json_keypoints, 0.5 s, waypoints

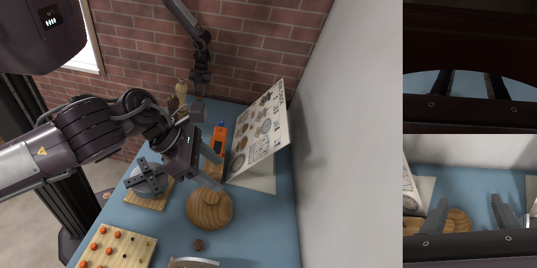R 523 -239 318, 74 0 -67, 0 -100 0, 60. L 453 495 63, 0 0 -100, 98 -18 0, 41. Base. Camera 481 -518 680, 1 74 -67, 100 6 8
{"right": {"points": [434.1, -239.5, 398.4, 523.3, -199.0, 318.2, 523.4, -279.3, 318.1]}, "left": {"points": [453.6, 494.8, 182.6, 483.1, 489.8, 62.5, 423.4, 500.4, 62.7]}, "base": [0.0, 0.0, 0.000]}

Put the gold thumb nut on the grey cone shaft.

{"right": {"points": [434.3, -239.3, 398.4, 523.5, -198.7, 318.3, 523.6, -279.0, 318.0]}, "left": {"points": [457.4, 510.3, 139.3, 483.9, 505.9, 19.2, 430.2, 515.8, 19.4]}, "base": [-0.1, 0.0, 0.000]}
